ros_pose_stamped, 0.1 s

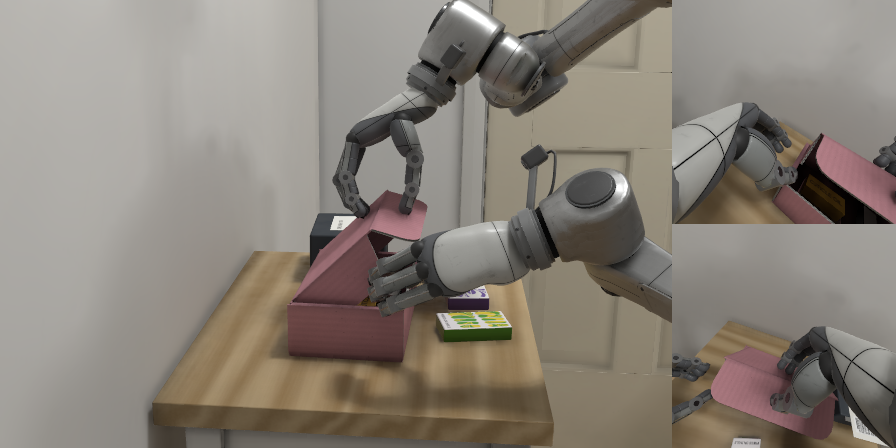R 519 -165 161, -2 32 -95, 96 -27 -11, 39, tips 14 23 134, 25 78 136, 7 79 135, -11 80 131. L 518 -32 106, 52 -65 -56, -81 -59 -6, 31, tips 15 -27 134, 25 -74 136, 7 -74 135, -11 -74 131. Camera 644 935 449, -6 -96 -27, -100 6 0
right_pose: {position: {x: 0.5193, y: -0.1648, z: 0.1606}, orientation: {x: -0.792, y: -0.589, z: -0.087, w: 0.134}}
right_gripper: {position: 0.0392}
right_thumb: {thumb_x: 0.0141, thumb_y: 0.0232, thumb_z: 0.1339}
right_index: {index_x: 0.0248, index_y: 0.0783, index_z: 0.1357}
right_middle: {middle_x: 0.0069, middle_y: 0.0789, middle_z: 0.1353}
right_ring: {ring_x: -0.0113, ring_y: 0.0796, ring_z: 0.1314}
left_pose: {position: {x: 0.5179, y: -0.0322, z: 0.1060}, orientation: {x: 0.781, y: -0.412, z: 0.430, w: 0.188}}
left_gripper: {position: 0.0308}
left_thumb: {thumb_x: 0.0146, thumb_y: -0.0266, thumb_z: 0.1343}
left_index: {index_x: 0.0246, index_y: -0.0736, index_z: 0.1356}
left_middle: {middle_x: 0.0070, middle_y: -0.0736, middle_z: 0.1353}
left_ring: {ring_x: -0.0112, ring_y: -0.0742, ring_z: 0.1310}

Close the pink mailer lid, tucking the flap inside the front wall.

right_pose: {position: {x: 0.5200, y: -0.1644, z: 0.1601}, orientation: {x: -0.793, y: -0.588, z: -0.087, w: 0.134}}
right_thumb: {thumb_x: 0.0140, thumb_y: 0.0231, thumb_z: 0.1338}
right_index: {index_x: 0.0248, index_y: 0.0785, index_z: 0.1353}
right_middle: {middle_x: 0.0069, middle_y: 0.0793, middle_z: 0.1353}
right_ring: {ring_x: -0.0113, ring_y: 0.0790, ring_z: 0.1313}
left_pose: {position: {x: 0.5290, y: -0.0241, z: 0.1044}, orientation: {x: 0.764, y: -0.479, z: 0.381, w: 0.203}}
left_gripper: {position: 0.0302}
left_thumb: {thumb_x: 0.0143, thumb_y: -0.0270, thumb_z: 0.1343}
left_middle: {middle_x: 0.0070, middle_y: -0.0733, middle_z: 0.1353}
left_ring: {ring_x: -0.0112, ring_y: -0.0744, ring_z: 0.1309}
